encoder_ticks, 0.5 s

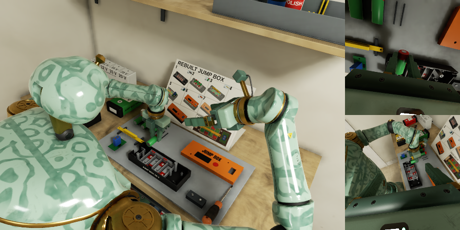R joints 85 50 -35 110 -85 100 -49, 417 -136 384, -5 84 -53, 100 0 -9, 110. L joints 86 31 -78 103 119 -121 -62, 483 120 84, 2 1 -100, 11 -99 -1, 25. Torso joints 284. Base. Camera -56 -440 804, 59 52 -61, 69 -72 5
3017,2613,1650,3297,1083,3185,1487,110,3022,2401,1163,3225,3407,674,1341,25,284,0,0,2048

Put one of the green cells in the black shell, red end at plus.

3017,2614,1649,3297,1082,3185,1488,110,3029,2396,1118,3350,3410,696,1461,15,284,0,0,2048
